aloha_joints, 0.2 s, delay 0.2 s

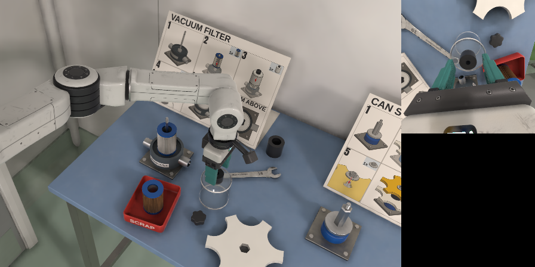R joints -6 80 89 62 -80 -86 -146, 855 -290 130, 0 0 -100, -100 1 0, 58. Torso joints 498. Camera 185 -575 1065, 60 31 -74, 51 -86 6
[-0.099, 1.389, 1.550, 1.083, -1.398, -1.505, -2.546, 0.61, 0.498]

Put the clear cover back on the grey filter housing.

[-0.094, 1.367, 1.554, 1.069, -1.382, -1.488, -2.539, 0.29, 0.498]
